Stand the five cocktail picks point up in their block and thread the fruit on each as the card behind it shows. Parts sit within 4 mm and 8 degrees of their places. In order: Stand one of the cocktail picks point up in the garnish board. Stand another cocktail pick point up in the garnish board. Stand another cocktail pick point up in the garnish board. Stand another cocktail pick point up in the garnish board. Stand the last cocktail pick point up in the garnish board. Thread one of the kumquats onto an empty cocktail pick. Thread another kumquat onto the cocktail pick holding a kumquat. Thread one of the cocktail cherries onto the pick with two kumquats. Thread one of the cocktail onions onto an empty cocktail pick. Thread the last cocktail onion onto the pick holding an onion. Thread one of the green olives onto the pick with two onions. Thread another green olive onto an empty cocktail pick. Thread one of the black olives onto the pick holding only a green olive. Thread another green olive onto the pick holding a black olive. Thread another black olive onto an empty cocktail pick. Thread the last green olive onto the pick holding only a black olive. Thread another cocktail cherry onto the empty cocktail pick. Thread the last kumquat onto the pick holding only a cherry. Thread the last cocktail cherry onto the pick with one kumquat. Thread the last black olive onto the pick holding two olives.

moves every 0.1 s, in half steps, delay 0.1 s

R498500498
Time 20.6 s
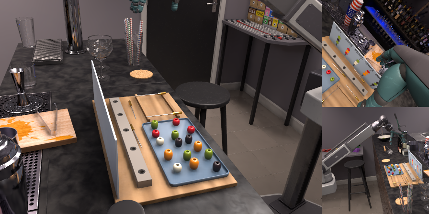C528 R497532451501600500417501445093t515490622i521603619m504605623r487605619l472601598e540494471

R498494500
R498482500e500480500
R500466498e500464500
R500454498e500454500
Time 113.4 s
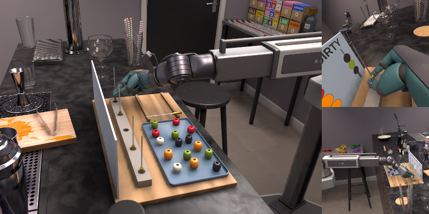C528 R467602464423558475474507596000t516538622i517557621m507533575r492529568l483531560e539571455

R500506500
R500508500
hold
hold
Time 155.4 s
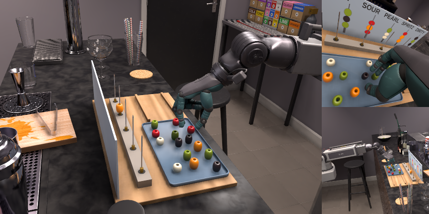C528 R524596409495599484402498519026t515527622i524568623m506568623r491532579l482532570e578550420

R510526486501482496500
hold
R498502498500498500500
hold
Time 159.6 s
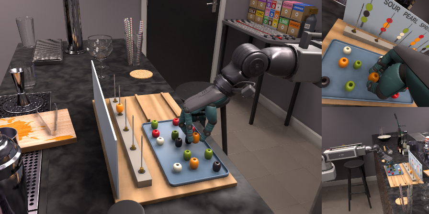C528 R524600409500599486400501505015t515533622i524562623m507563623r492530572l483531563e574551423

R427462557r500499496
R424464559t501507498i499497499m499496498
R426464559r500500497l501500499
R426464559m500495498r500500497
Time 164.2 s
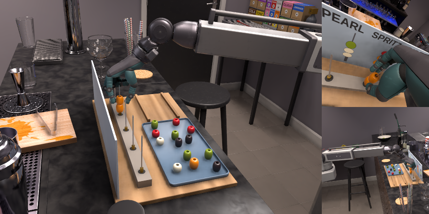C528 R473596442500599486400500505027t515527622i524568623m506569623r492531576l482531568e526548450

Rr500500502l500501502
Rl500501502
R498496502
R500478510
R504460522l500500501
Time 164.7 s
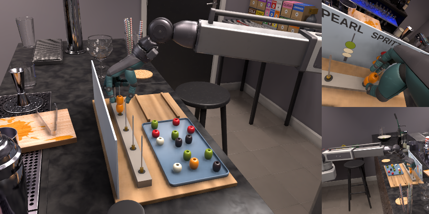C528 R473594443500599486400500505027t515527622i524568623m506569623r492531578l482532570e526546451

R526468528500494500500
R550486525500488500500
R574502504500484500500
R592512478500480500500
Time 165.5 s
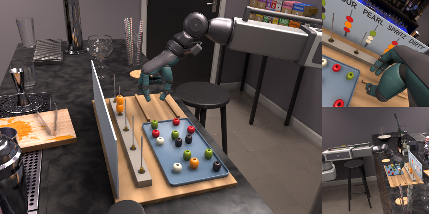C528 R501593442502599486401500484027t515527622i524568623m506569623r492531578l482532571e549546454

R570536474500480498500
R544544483500482498500
R519532490
hold
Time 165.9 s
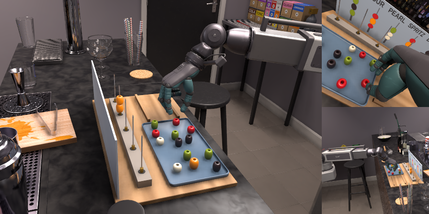C528 R515601437504599486404500471027t515527622i524568623m506569623r492531578l482532571e562552453

hold
hold
hold
R498516500
R498532500
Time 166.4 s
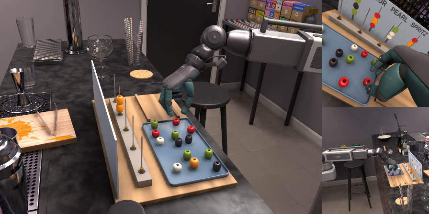C528 R515602437505599486405500470027t515527622i524568623m506569623r492531578l482532571e563553453

R498538498
R500532498
R500520498
hold
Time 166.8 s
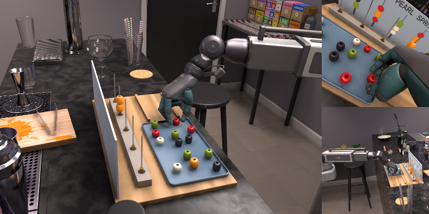C528 R515609437505599486404500470027t515527622i524568623m506569623r492531578l482532571e563560453

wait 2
Rt500504500i500498500m500495499
Rt500505500i500497500m500493499
Rt500505500i500497500
Rt500505500i500497500m500495500
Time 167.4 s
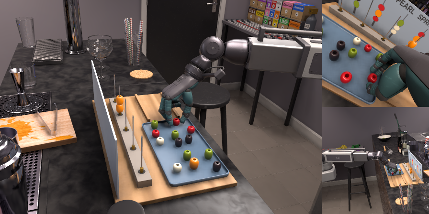C528 R515609437505599486404500470021t515530622i524567623m506565623r492531578l482532571e563560453

Rt500505500i500496500m500496500
Rt500499500m500501500
Ri500496500m500501500
Rt500504498i500499500m500497499
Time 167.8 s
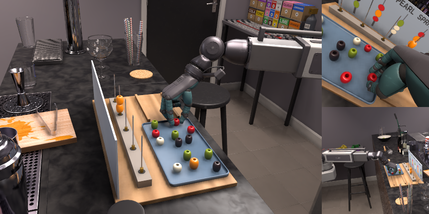C528 R515609437505599486404500470016t515531623i524563623m506562623r492531578l482532571e563560453

Rt501510497i499499500m500495499r500499497l501500497
Rt501508498i499500500m500496499r500499496l501499496
R496486501r500499496
R490460502i500498500r500499496l501499496
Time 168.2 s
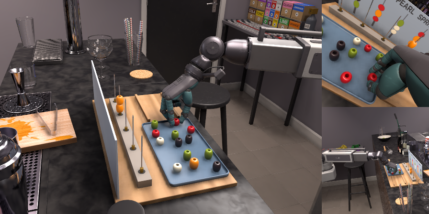C528 R515609437505599486404500470014t515533622i523563623m506561623r492531576l482532568e563560453

R474440505500504500500r500499496
R451436509500508500500r500499496l501500497
R431438513500510500500m500496498r500499496l501500498
R419442516500510500500r500500497
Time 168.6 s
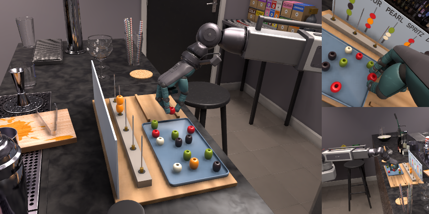C528 R509598438504599486404500473014t516533622i524563623m506561623r492529572l483531564e558550454

R416444516500510500500t500506498i499497499r500500497l501500499
R416446516500512502500l501500499
R415448514500512502500t500507498r500500497l501500499
R415454512500510500500m499496499r500500497l501500499
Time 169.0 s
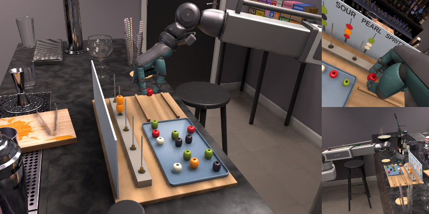C528 R490585442503599486402500482014t515533622i523563623m507561623r492529569l483531562e537537456

R422468505500508500500r499500497l501500499
R430486495r499500497l501500499
R451498491500502502500
R478502494500502502500
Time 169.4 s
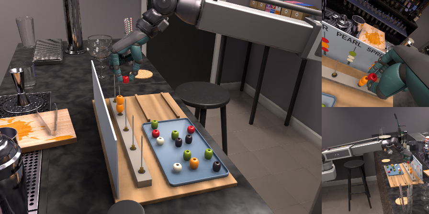C528 R475579443503599485401501486014t515534622i523563623m506561623r492529567l483531560e525533456

hold
hold
hold
R498510500
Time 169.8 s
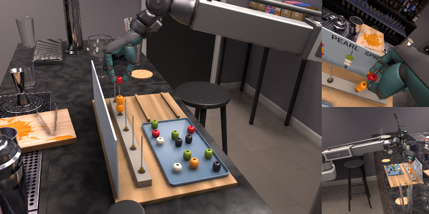C528 R473579443502599486401500487014t515534622i523563623m506561623r492529567l483531559e523534455

R498520500
R498528500
R500532498
R500536498
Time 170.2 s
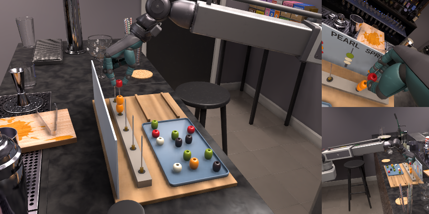C528 R472583443502599486401500487014t515534622i523563623m506561623r492529567l483531559e523537455

R500536498
R500524498t499507498m500495498r500501497
hold
hold
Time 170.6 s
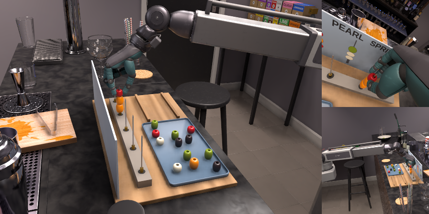C528 R472590443502599485401500487013t515534622i523563623m506561623r492529566l483531559e523543455

hold
hold
hold
Rt500505499i500498500m500497499r499500499l501500500
Rt500502500i500499500m500499500r500500499l501500500
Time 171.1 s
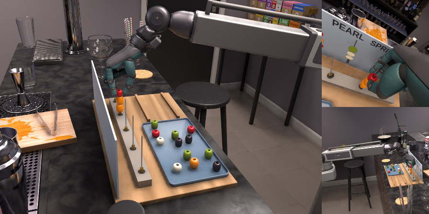C528 R472590443502599486401500487013t515533622i523563623m506561623r492530566l483531559e523543455

Rt500499500i500501500m500501500r501500500l500500501
Rr501500500l500500501
Ri500501500m500501500r499500500
Rt500499500i500501500m500501500r499500500
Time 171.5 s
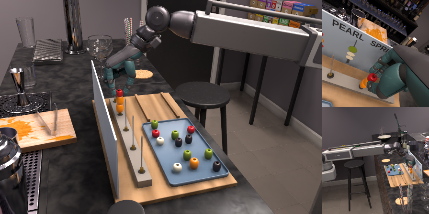C528 R472590443502599486401500487016t515532622i523564623m506562623r493529566l483531559e523543455

Rt500497500i500503500m500503500
Rt500494500i500505500m500507500r500500503l500500502
Rt500495500i500505500m500505500r500500505l500500505
R500500500i500503500r499499506l501500506
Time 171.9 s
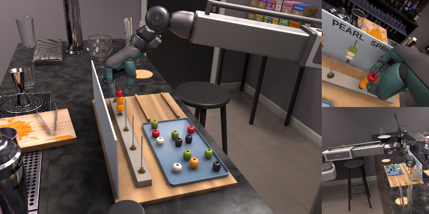C528 R472590443502599486401500487024t515528622i523568623m506567623r492529568l482530560e523543455

Ri500501500r499500506l500501508
Ri500499500r499500504
R500500498r500501503l500502504
Rr500501502l500501502
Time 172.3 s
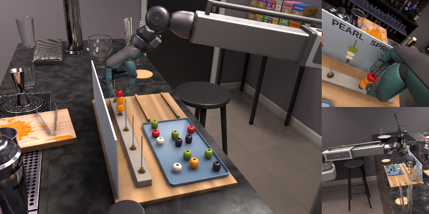C528 R472590443502599486401500487028t514526622i523569623m506568623r492530576l482531568e523543455

Rl500501502
R500496500r500501501l500501502
R498478509r500501501
R499462515
R509460513498504500500
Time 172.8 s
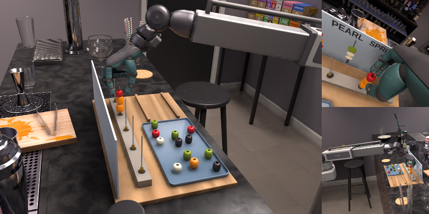C528 R472587444502599486401500487027t515526622i523569623m506568623r492531578l481532570e523539457

R520468500496508501500
R536478467496512501500
R546488434496514501500
R551494417496516501500
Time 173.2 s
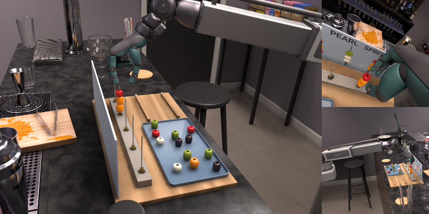C528 R476581443501599483400499492027t515526622i523569623m506568623r492531578l481532570e528536455

R553500414496516499500
R553506414496516499500
R553508416496516501500
R553510416494516501500
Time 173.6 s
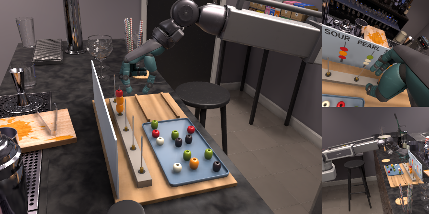C528 R488581425498598480400499505027t515526622i523569623m506568623r492531578l481532570e541536438

R553512416494516499500
R551516417496516499500
R551520417496516499500
R550530421494516499500
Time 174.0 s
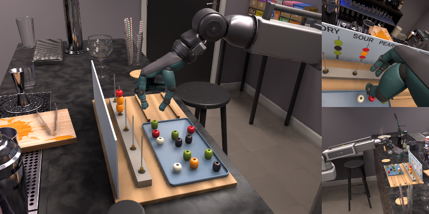C528 R500584405495597477402499518027t515526622i523569623m506568623r492531578l481532570e557540417

R547540426494516501500
R544550430496516501500
R539554438496516499500
R526556456494516499500
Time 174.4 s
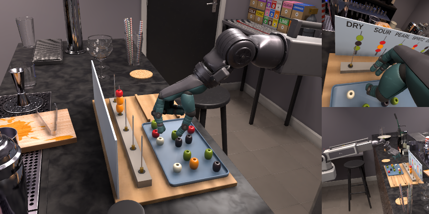C528 R510593390491596475405499530027t515526622i523569623m506568623r492531578l481532570e567549403

R515552475496514499500
R506532489498508500500
hold
hold
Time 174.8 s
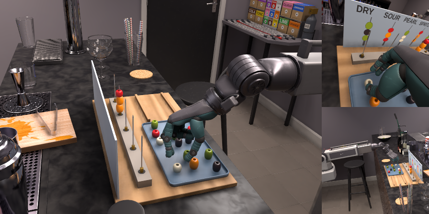C528 R514601384488596473408500538027t515526622i523569623m506568623r492531578l481532570e570555399

hold
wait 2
R498502502
hold
R498500500
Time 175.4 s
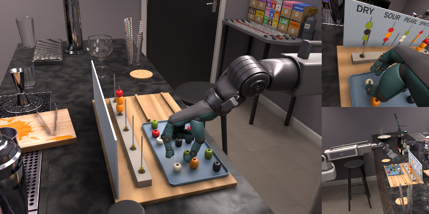C528 R514601385489596473408500538027t515526622i523569623m506568623r492531578l481532570e570555399

hold
hold
R498516500
R498532500500502498500
R498538500
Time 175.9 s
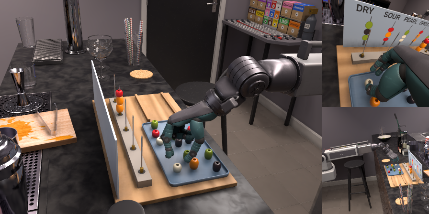C528 R513604385489596473408500538027t515526622i523569623m506568623r492531578l481532570e569558399

R498534498500500500500
R500520498
R500506500
hold
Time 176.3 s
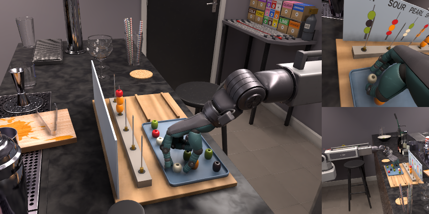C528 R513609385489596473408500539027t515526622i523569623m506568623r492531578l481532570e569561399

hold
Rt500503500m500498500
Rt500506500i500496500m500494500
hold
Rt500505500i500496500m500494500
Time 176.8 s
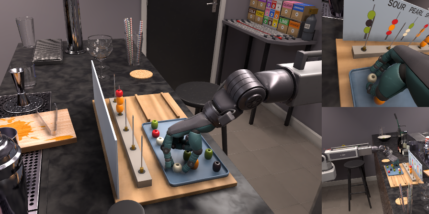C528 R513609385489596473408500539019t515531622i523566623m506564623r492531578l481532570e569561399

Rt500505500i500496500m500494500
Rt500505500i500496500m500494500
Rt500500499i500497500m500499500
Rt501505497m500498498r500500499l501500500
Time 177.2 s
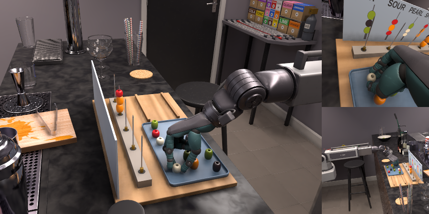C528 R513609385489596473408500539014t515532623i524563623m506560624r492531578l481532570e569561399

R498498500t501509496i500498499m500496497r500499496l501499496
R494476503m500496498l502499496
R490452510t501508498i499496499m500496499r500499496
R477442531r500499496l502500496
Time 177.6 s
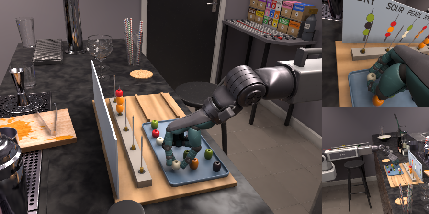C528 R513604386489596473408500539013t515534621i524564623m506560623r492530575l483531566e569557400

R465444550r500499496l501499496
R453448564t500506499r500499496
R449454571t500505499i500497500m500497499r500499496l500500497
R449458571l500500499
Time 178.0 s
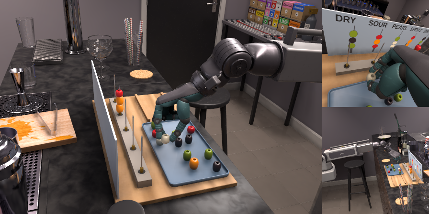C528 R504593398489596473408501539013t515534622i524564623m506559623r492529571l483531562e560548410

R449458571r500500497
R449458571
R449458571
R445460566
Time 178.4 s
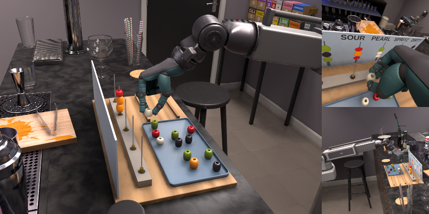C528 R493583414489596473408501538013t515533622i524563623m506559623r492529569l483531561e550540423

R442466558
R441480532
R445496509
R465502499
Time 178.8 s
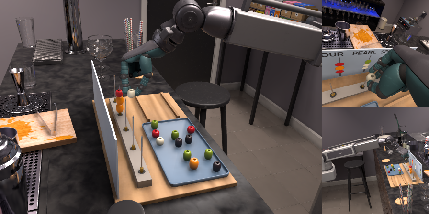C528 R481579422490596473408501538013t515533622i524563623m506559623r492529569l483531561e538535430

R487502498
hold
hold
hold
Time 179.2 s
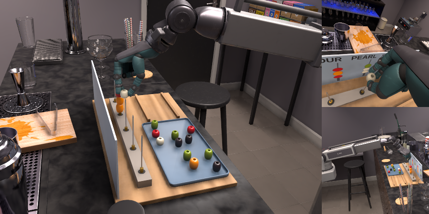C528 R479579422489596473408501539013t515533622i524563623m506559623r492529569l483531561e536536430

hold
R500500498
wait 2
R500500498
Rt502505498i499497499l501500502
hold
R500506500
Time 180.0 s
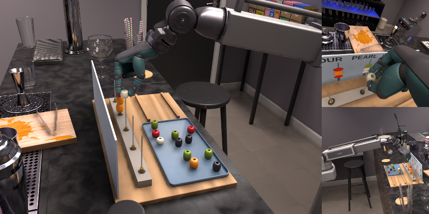C528 R479579421489596473408500539013t516533622i524564623m506559623r492529569l483531562e537536429

R503516504
R503530504
R500546502
R498560502
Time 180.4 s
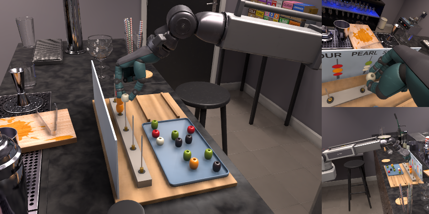C528 R480585422489596473408501539013t516533622i524564623m506559623r492529569l483530562e537541430

R498568500t499505499m500498499r499500499
R498570500
R498564498
R500546500
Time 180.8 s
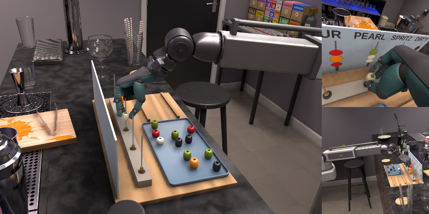C528 R480598422489596473408501539013t515533622i524563623m506559623r492529569l483530562e537550430

R500524500
hold
R500500498
hold
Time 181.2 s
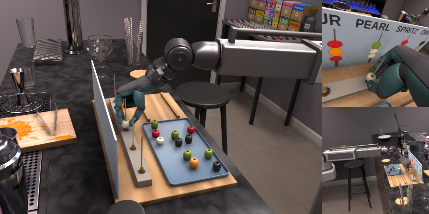C528 R480603422489596473408500539013t515533622i524563623m506559623r492529569l483530562e537556430

Rt500503500i500498500m500499500r500500499l500500501
Rt501500500i500499500m500499500r501500500l501500500
Rt500499500i500501500m500501500r500500499l501500500
Rr499500500l501500500
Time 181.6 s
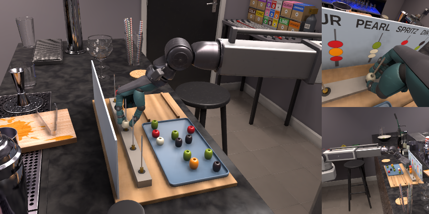C528 R480603422489596473408500539015t515532623i524564623m506560623r492529570l483530562e537556430

Rt500499500i500502500m500502500r499500500
Rt500499500i500502500m500502500
Rt500495500i500505500m500505500l500500501
Ri500505500m500507500r500501503l500501504
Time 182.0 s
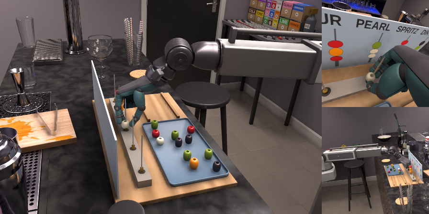C528 R480603422489596473408501539018t515531622i524566623m506562623r492529570l483530562e537556430

Rr500502504l500501505
Ri500501500r500502506l500501505
Ri500499500r500501503l500502504
Rr500500502l500501502
